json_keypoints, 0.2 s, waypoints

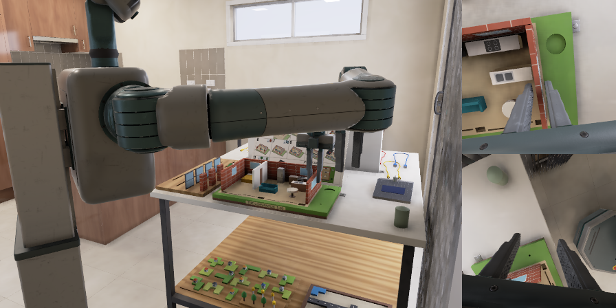R 704 -171 178, 0 0 -100, -100 -7 0, 66. L 753 23 73, 0 0 -100, 56 -83 0, 22. Base. Camera -97 -874 478, 47 85 -25, 87 -49 -2
{"right": {"points": [704.4, -170.6, 298.1, 746.9, -168.1, 177.9, 661.2, -173.7, 178.2]}, "left": {"points": [753.4, 23.3, 193.5, 764.8, 5.9, 73.5, 741.5, 40.6, 73.5]}, "base": [0.0, 0.0, 0.000]}

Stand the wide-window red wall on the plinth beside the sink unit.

{"right": {"points": [704.6, -170.2, 298.0, 747.0, -167.9, 177.8, 661.3, -173.6, 178.2]}, "left": {"points": [753.3, 22.7, 192.7, 769.7, -1.0, 72.6, 737.3, 47.5, 72.8]}}
